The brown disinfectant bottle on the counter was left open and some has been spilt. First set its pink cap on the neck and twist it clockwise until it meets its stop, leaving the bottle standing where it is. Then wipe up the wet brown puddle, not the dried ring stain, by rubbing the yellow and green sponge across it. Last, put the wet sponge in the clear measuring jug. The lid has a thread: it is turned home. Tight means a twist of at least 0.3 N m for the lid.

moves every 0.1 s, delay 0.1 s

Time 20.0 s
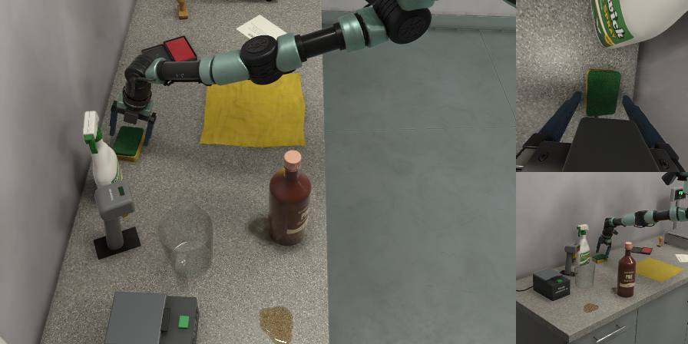C553 R418795498473596501405473515080e506710481

R501508499499500499500
R507503498499500497500
R512501497499500494500
R517502497499500492500
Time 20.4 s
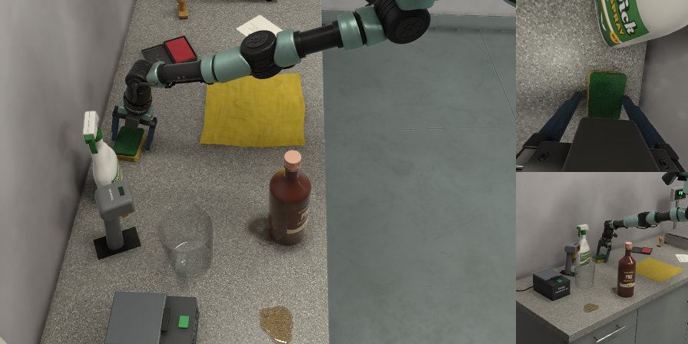C553 R419799497475597500404475515080e506712488

R520502498498500491500
R521502497498500491500
R518502497499500492500
R514502497499500494500
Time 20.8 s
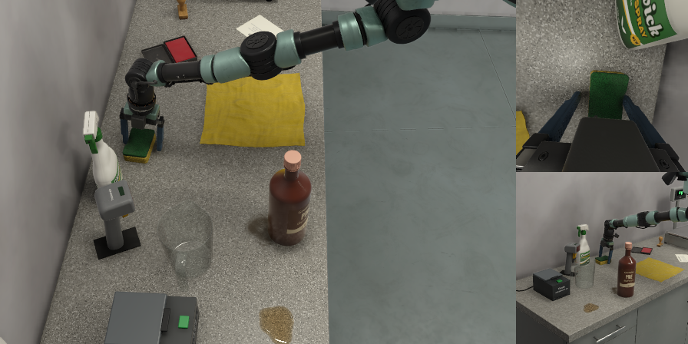C553 R428799496488599498402489516080e506712487

R508501499500500496500
hold
R501500501500500500500
hold
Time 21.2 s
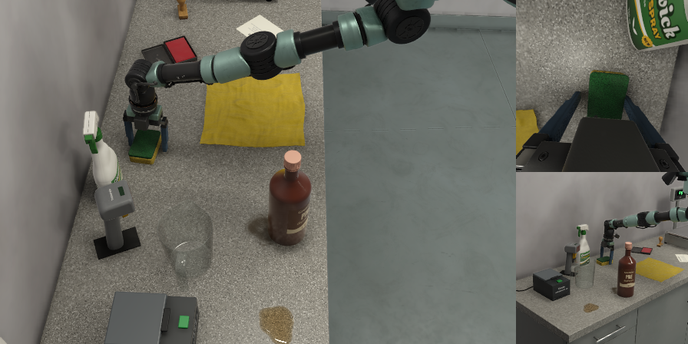C553 R431800495493600498401493516080e506712487

hold
R499500499500500500460
R499500500500500500460
R500500501500500500460
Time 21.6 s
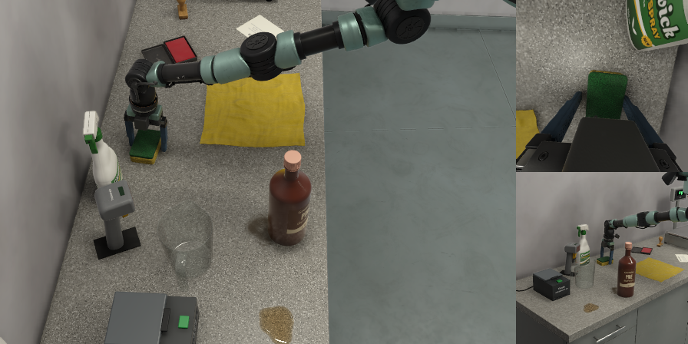C553 R430800495492600497402493516068e506712486

R500500500500500500490
R500501500500500500490
R501501500500500500490
hold
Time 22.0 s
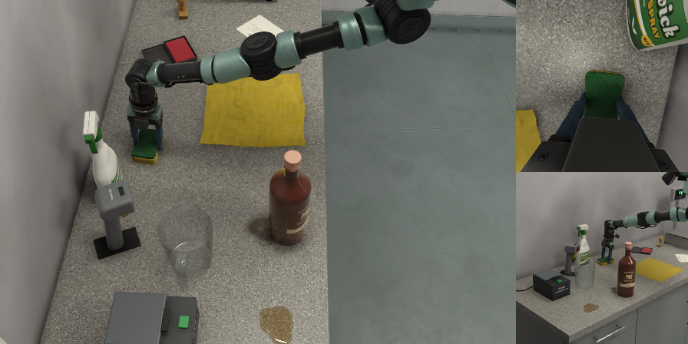C553 R430800496492600498402493516045e506712487

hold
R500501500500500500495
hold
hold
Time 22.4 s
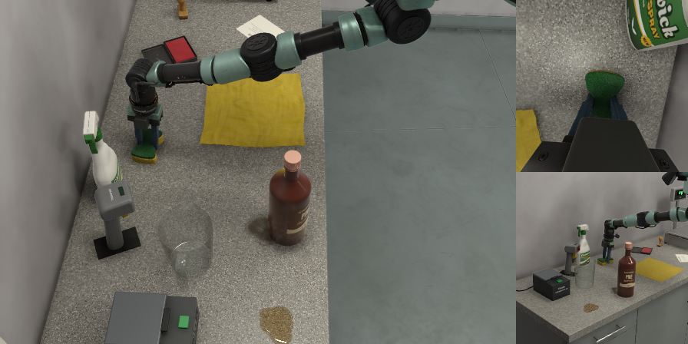C553 R430799496492600497402492516030e506712485

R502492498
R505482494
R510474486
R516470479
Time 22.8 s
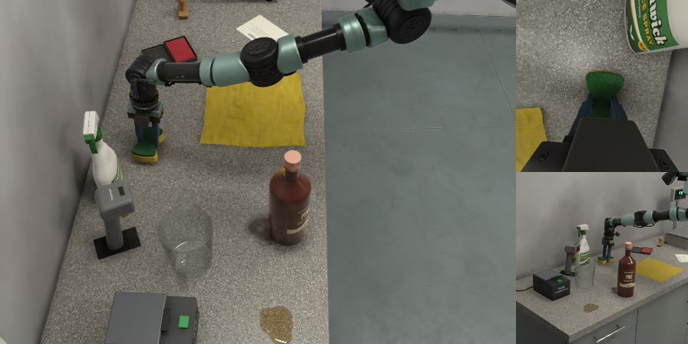C553 R432794494492600497402492516034e506709479

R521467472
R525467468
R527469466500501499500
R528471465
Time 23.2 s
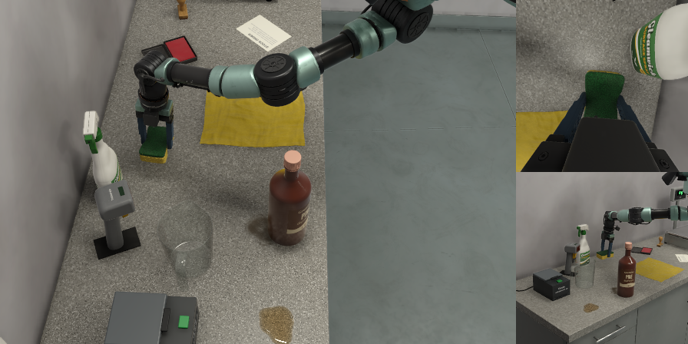C553 R441780481492600497402492516056e513700456

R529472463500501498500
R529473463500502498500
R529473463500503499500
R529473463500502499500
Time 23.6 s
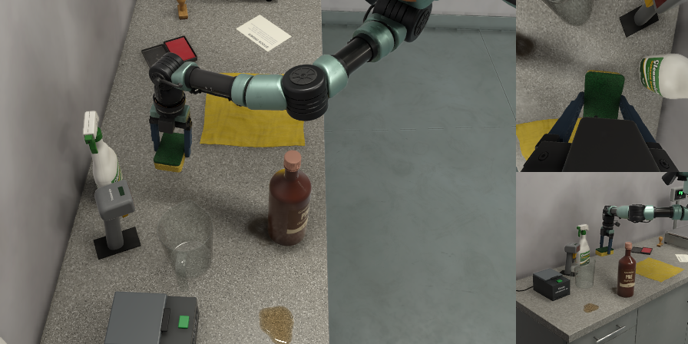C553 R454768465493600497402493519063e525692439

R529474462500502498500
R529475462500502498500
R530478461499502499500
R531482460499502499500
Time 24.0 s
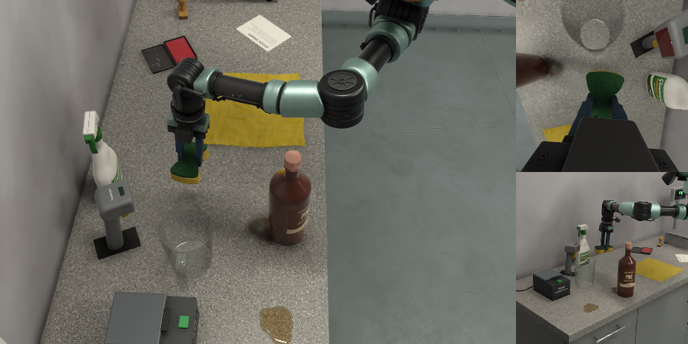C553 R467757448494600497402495522030e540685428

R532486459500502499500
R532490458500502499500
R533496457500502499500
R533502458499502499500
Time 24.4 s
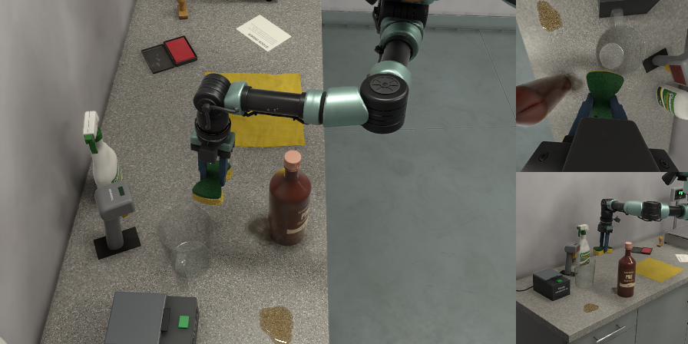C553 R481751429495600497403496525030e557681422

R533508458499502499500e531507494
R532514458500503499500
R531519460500502499500
R530523462499502499500
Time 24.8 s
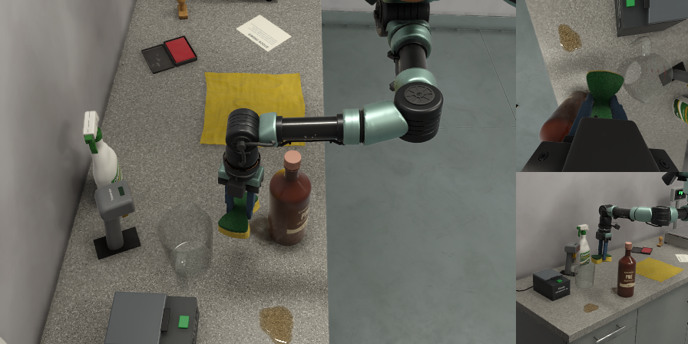C553 R495755411496600497404497528030e571683419

R529526463499502499500
R528529464499502499500
R527531465
R527532465499501500500
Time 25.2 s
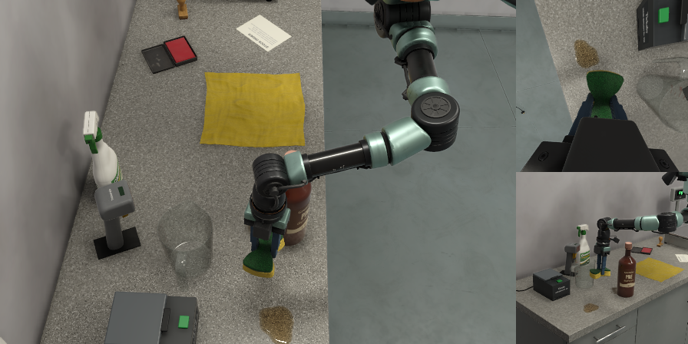C553 R508768395497600496405498531030e580689418

R527532466500501500500
R526532466500501500500
R523531470
R520529475
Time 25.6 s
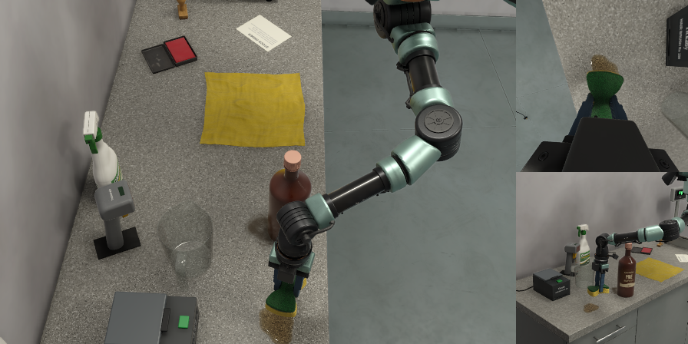C553 R518780381497600497405498532030e584697419

R514525482
R508519488
R504510494
hold
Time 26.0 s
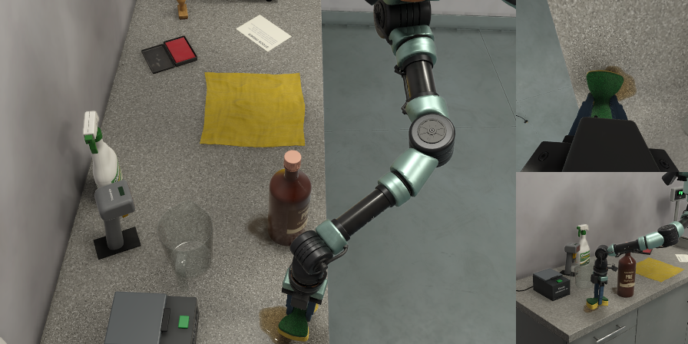C553 R525792373497600496405498532030e583703420

hold
hold
hold
hold
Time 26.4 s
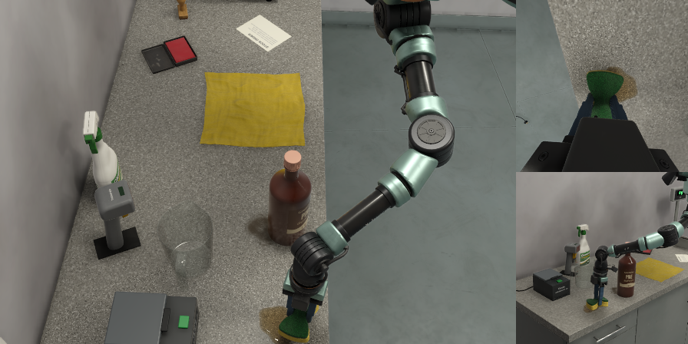C553 R525792372497600496405498532030e583704420

R499512500
R498522501
R490522504
R480515506
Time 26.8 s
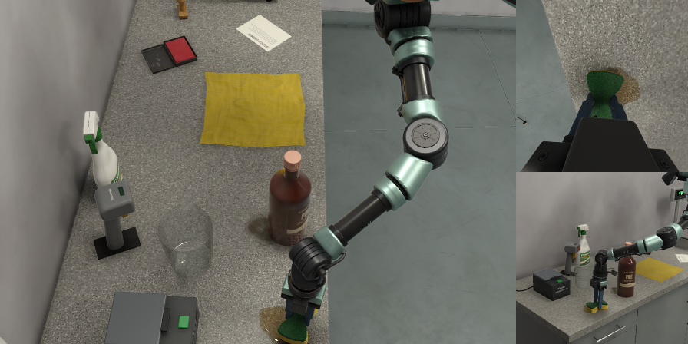C553 R524798373497600496405498532030e581706420

R473508509
R468504512
R466503512
R468502509
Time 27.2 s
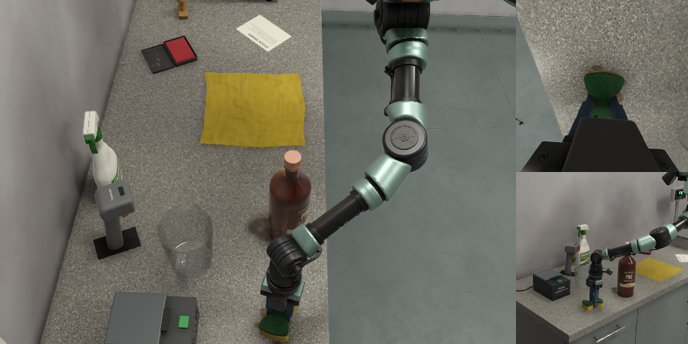C553 R513800377497600496405499532030e572709421

R473502498500500500500
R480502487
R497502482
R515502481
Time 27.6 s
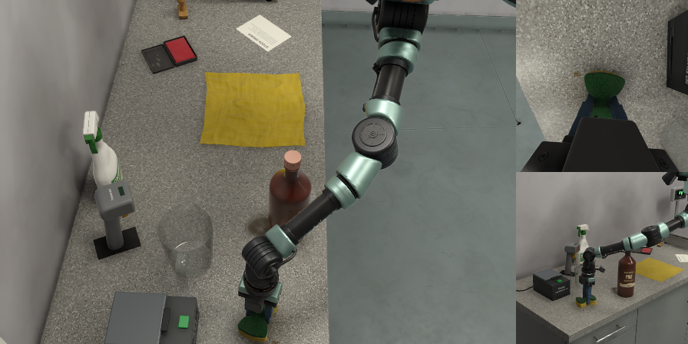C553 R503800375498600496405499533030e559710424

R527501483
R533502487
R539502490
R539502494
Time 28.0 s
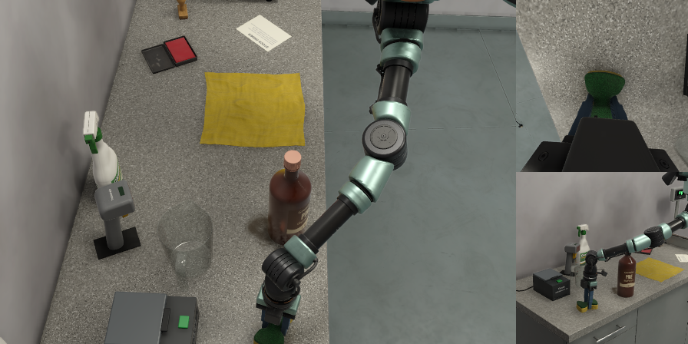C553 R514800368496600496405498533030e563710423

R522502502
R501502510
R484502513
R472502513
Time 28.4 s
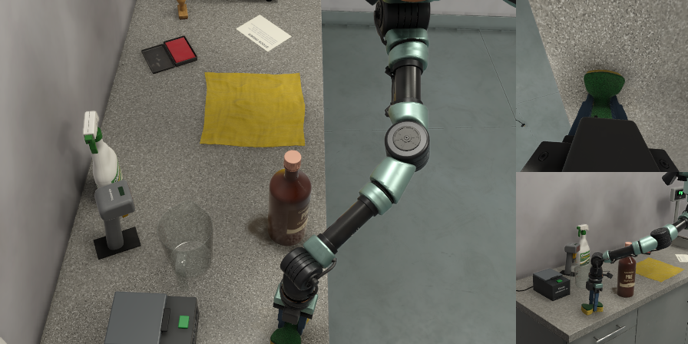C553 R521800369497600495405499532030e573709421

R467502513
R468502512
R472502510
R477501509
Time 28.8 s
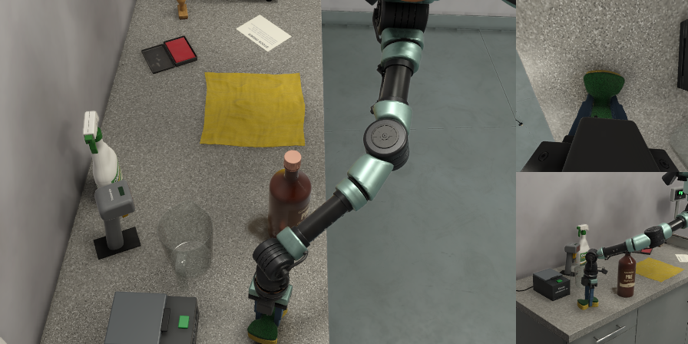C553 R509800374498600495405499532030e564710422

R486501506
hold
hold
R499502501
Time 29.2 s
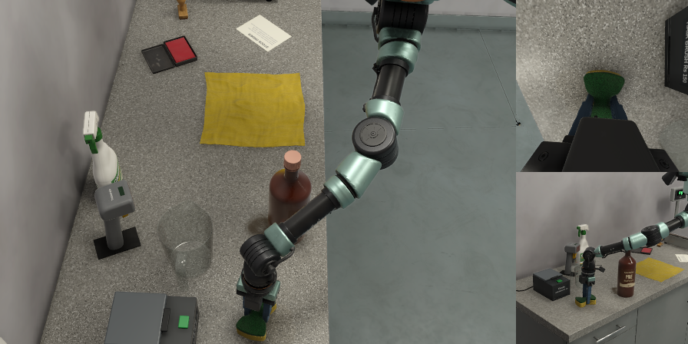C553 R503800376498600495405499532030e559710424

R498501501
R495494504
R491485507
R489476509
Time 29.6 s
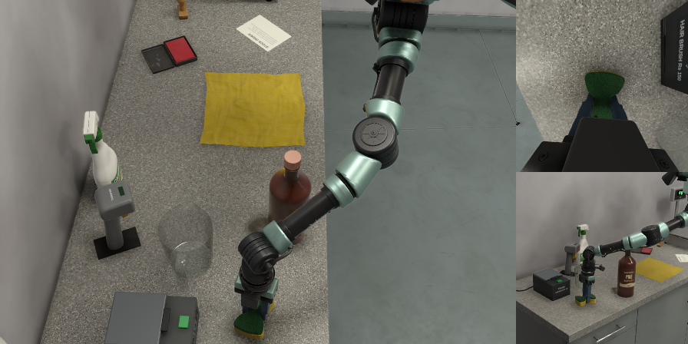C553 R501798377497600496405499532030e559709423

R488467512
R488460515
R489455517501500500500
R490453518502500499500
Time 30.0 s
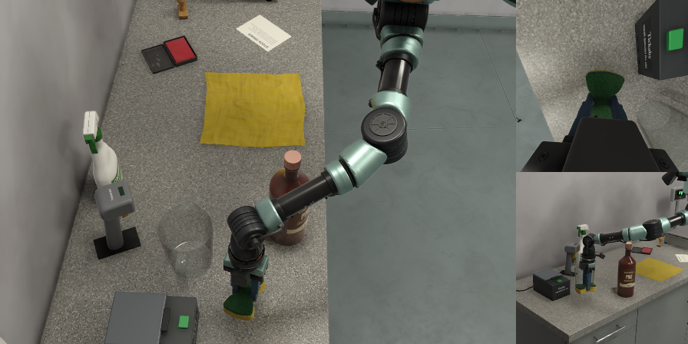C553 R496783383497600495405499532030e561701421

R491452519
R489454520501500499500
R486457522502500499500
R478465526
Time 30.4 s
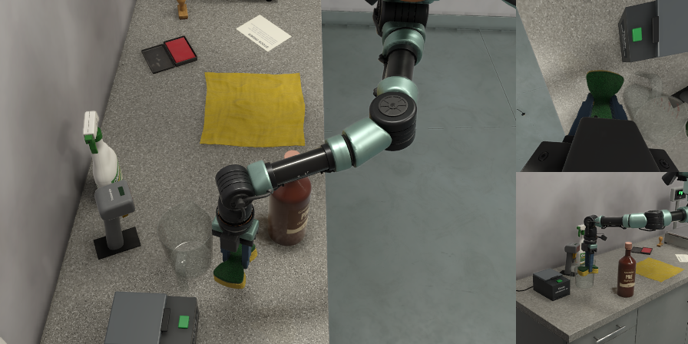C553 R491763391498600497405499532030e562690420

R470474528501500499500
R463487529501500499500
R460498527
R464504523501500500500
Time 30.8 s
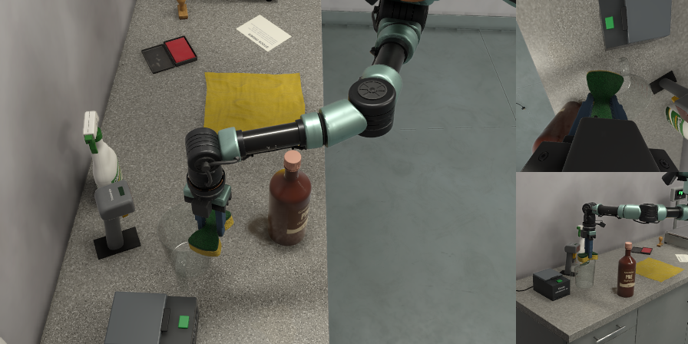C553 R480753402500600499405500532030e552684423

R470505519501500500500
R477505515
R484504510
R492502505
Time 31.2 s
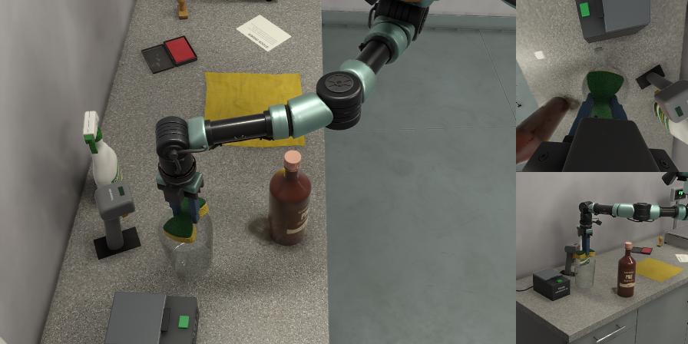C553 R465755412500600500405500532030e539686429

R497500501
hold
R500500500
hold
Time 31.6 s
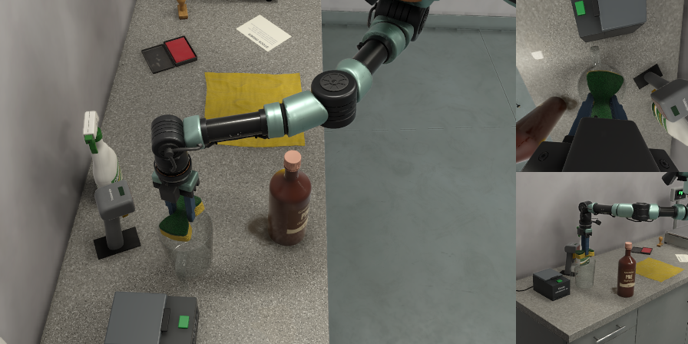C553 R464755412500600500405500532030e537687430

hold
R501508501
R501517502
R500525501
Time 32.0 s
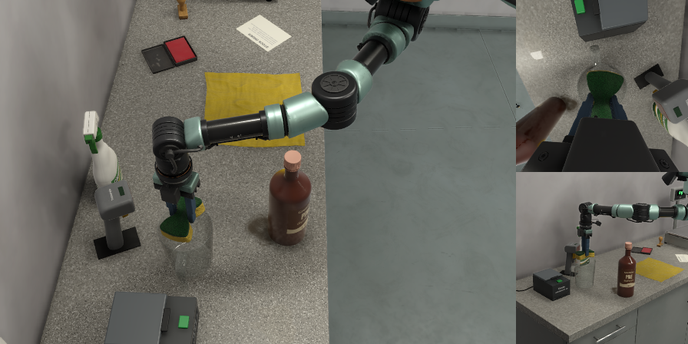C553 R464758413500600500405500532030e537687430

R500529500
R500530500
R500531500
R500532500
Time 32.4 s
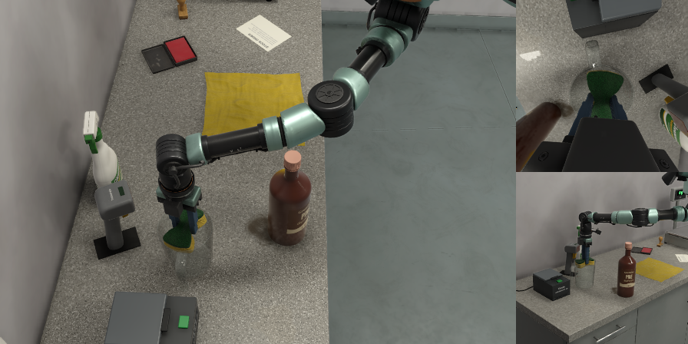C553 R464771413500600500405500532030e537693430

R500531500
R500530500
R500528500
R500523500
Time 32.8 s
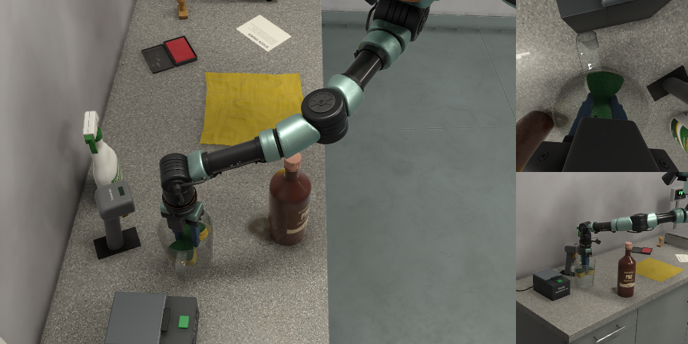C553 R464784413500600500405500532030e535701433

R500517500
R499509500
R500503500
hold
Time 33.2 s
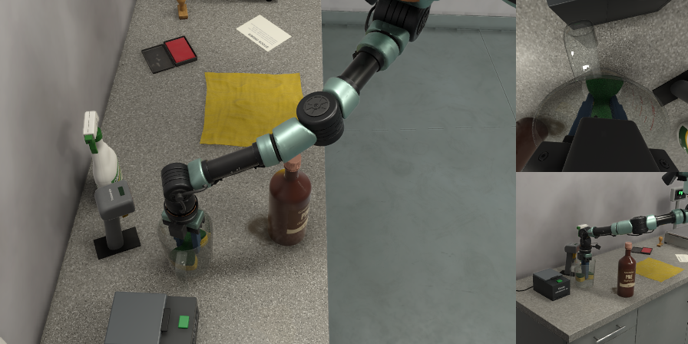C553 R464790413500600500405500532030e533705435

hold
R500500500500500500539
hold
hold
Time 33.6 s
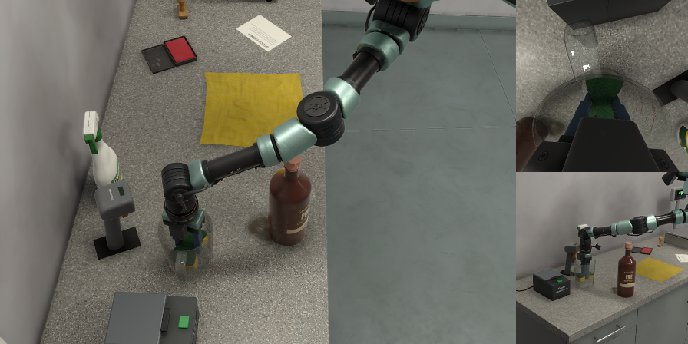C553 R464790413500600500405500532045e533705435

hold
hold
hold
hold
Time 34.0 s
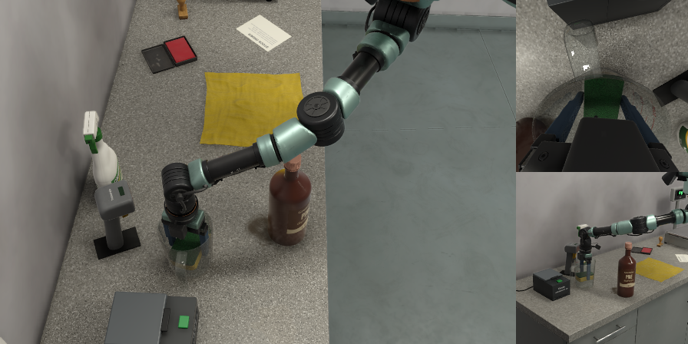C553 R464790413500600500405500532069e533705435

hold
R500499500
R500491500
R500482500
